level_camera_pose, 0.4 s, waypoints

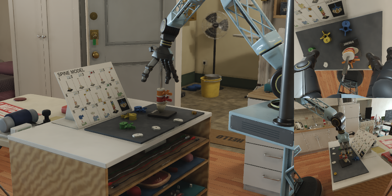R 49 434 2191, -25 97 -2, 72 20 66, 145, tips 0 -85 176, 30 124 157, 0 83 179, -30 124 158. Base. Camera 638, 0 24 97, 100 0 0
R512608798475597498572520566145t500500500i500500500m500500500r500500500 B500500500

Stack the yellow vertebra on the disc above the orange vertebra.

R508607796474596514528494596118t500513500i500501499m500483500r500501499
